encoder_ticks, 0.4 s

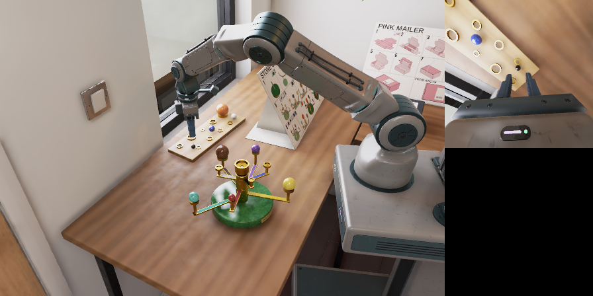R joints -5 53 -36 80 34 58 -60, 641 -176 91, 0 0 -100, -36 93 0, 29. Torso joints 570. Base. Camera 338 831 758, 16 -80 -58, -98 -17 -3
1994,2652,1634,2958,2433,2710,1366,29,570,0,0,2048

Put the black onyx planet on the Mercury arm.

1997,2657,1637,2957,2435,2701,1363,29,570,0,0,2048
